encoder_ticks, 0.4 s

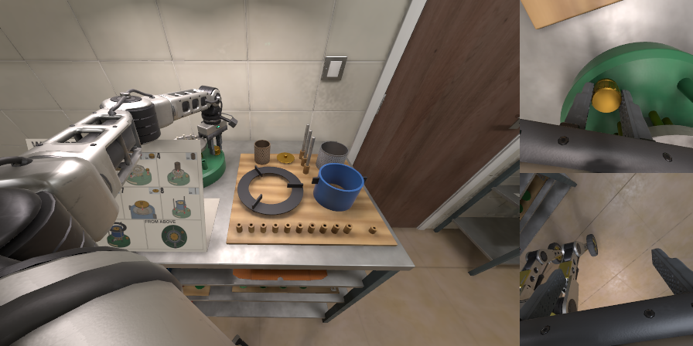R joints 138 103 -114 134 -81 113 -145, 250 -379 214, 0 0 -100, 0 -100 0, 110. L joints 84 51 -93 40 -89 84 -98, 518 527 81, -4 4 -100, -100 -5 4, 33. Torso joints 455. Base. Head 33 41. Camera 111 46 477, 63 41 -66, 54 -84 0
3615,3219,748,3575,1129,3331,404,110,3004,2630,989,2500,1031,3003,931,33,455,0,0,2048,2423,2515

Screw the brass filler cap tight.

3615,3219,748,3576,1129,3331,404,110,3004,2623,990,2489,1031,3008,1065,48,456,0,0,2048,2423,2515
